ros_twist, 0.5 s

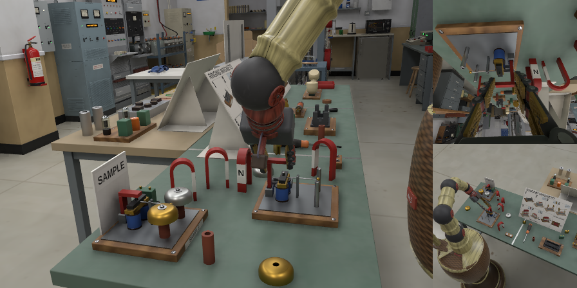R 486 26 111, -7 -70 -71, 100 -9 0, 43. Base. Camera 444 798 400, 21 -93 -31, -98 -20 -5

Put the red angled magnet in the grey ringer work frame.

twist: {linear: {x: 0.000, y: 0.000, z: -0.010}, angular: {x: 0.00, y: 0.00, z: 0.00}}
gripper: {position: 0.034}
cmd_vel: {linear: {x: 0.000, y: 0.000}, angular: {z: 0.000}}
